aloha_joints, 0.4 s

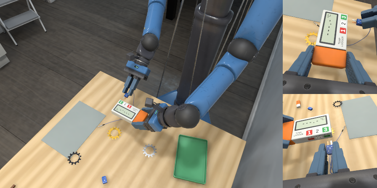R joints -22 -26 109 -30 -35 -141, 430 -144 128, 81 1 -59, 1 -100 -1, 15. L joints -11 13 73 47 -78 95, 507 -33 121, 1 -74 -68, -100 -2 0, 65. Torso joints 832. Base. Camera 865 182 820, -52 -31 -79, -52 85 1
[-0.196, 0.227, 1.275, 0.825, -1.368, 1.667, 0.70, -0.386, -0.460, 1.911, -0.527, -0.615, -2.464, 0.16, 0.832, 0.000, 0.000, 0.000]

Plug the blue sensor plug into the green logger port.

[-0.195, 0.226, 1.276, 0.828, -1.369, 1.665, 0.59, -0.382, -0.422, 1.885, -0.511, -0.626, -2.498, 0.00, 0.832, 0.000, 0.000, 0.000]
